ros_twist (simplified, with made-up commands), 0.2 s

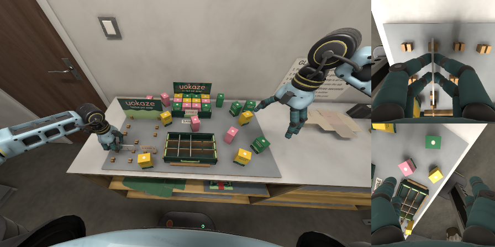R 434 -291 293, 0 0 -100, -87 -50 0, 112, tips 19 -66 131, 19 66 131, -19 66 131, -19 -66 131. L 420 360 73, 0 0 -100, 100 -1 0, 0, tips 19 5 130, 19 -7 131, -19 -6 131, -19 6 131. Base. Head 3 50. Camera 130 5 614, 64 3 -77, 5 -100 0

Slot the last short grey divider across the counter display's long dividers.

right_twist: {linear: {x: 0.000, y: 0.000, z: 0.000}, angular: {x: 0.00, y: 0.00, z: 0.00}}
right_gripper: {position: 0.112}
right_thumb: {thumb_x: 0.000, thumb_y: 0.000, thumb_z: 0.000}
right_index: {index_x: 0.000, index_y: 0.000, index_z: 0.000}
right_middle: {middle_x: 0.000, middle_y: 0.000, middle_z: 0.000}
right_ring: {ring_x: 0.000, ring_y: 0.000, ring_z: 0.000}
left_twist: {linear: {x: 0.005, y: -0.063, z: 0.195}, angular: {x: 0.00, y: -0.01, z: -0.59}}
left_gripper: {position: 0.000}
left_thumb: {thumb_x: 0.000, thumb_y: 0.000, thumb_z: 0.000}
left_index: {index_x: 0.000, index_y: 0.001, index_z: 0.005}
left_middle: {middle_x: 0.000, middle_y: 0.000, middle_z: 0.000}
left_ring: {ring_x: 0.000, ring_y: 0.000, ring_z: 0.000}
cmd_vel: {linear: {x: 0.000, y: 0.000}, angular: {z: 0.00}}
head: {pan: 0.00, tilt: 0.00}
